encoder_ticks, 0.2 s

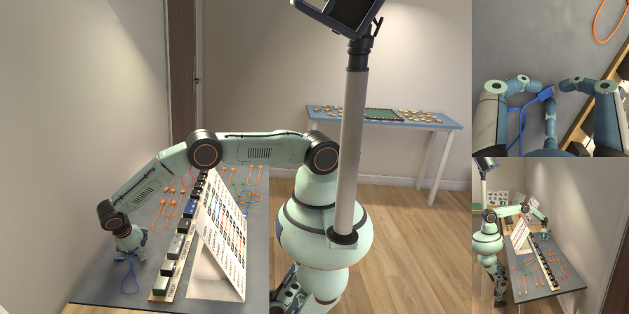R joints -17 75 52 -25 67 -159, 582 92 6, -14 -44 -89, -97 -13 22, 30, tips 0 -23 133, 20 11 133, -19 12 132. Torso joints 313. Base. Camera 180 1069 843, 7 -91 -41, -100 -9 4
1850,2902,2636,1759,2815,240,30,0,-23,133,20,11,133,-19,12,132,313,0,0,2048

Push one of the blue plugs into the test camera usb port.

1850,2905,2634,1759,2815,240,27,0,-20,133,16,9,133,-16,9,133,313,0,0,2048
